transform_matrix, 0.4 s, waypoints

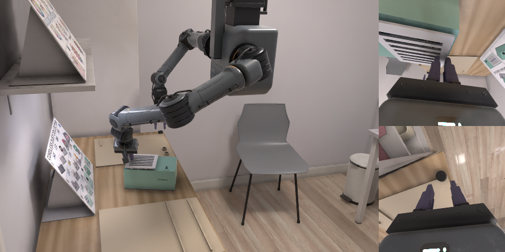R 252 -518 877, 0 0 -100, -99 16 0, 42. L 475 -22 941, -16 -55 -82, 96 -28 0, 14. Base. Camera 582 1425 1653, -24 -90 -36, -97 24 2
right matrix: -0.157 -0.988 -0.002 0.252 -0.988 0.157 0.003 -0.518 -0.003 0.002 -1.000 0.877; gripper: 0.042
left matrix: 0.228 0.961 -0.155 0.475 0.786 -0.276 -0.554 -0.022 -0.575 0.004 -0.818 0.941; gripper: 0.014
base: 0.000 0.000 0.000

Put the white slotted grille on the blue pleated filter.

left matrix: 0.228 0.961 -0.156 0.475 0.786 -0.276 -0.554 -0.022 -0.575 0.004 -0.818 0.937; gripper: 0.000
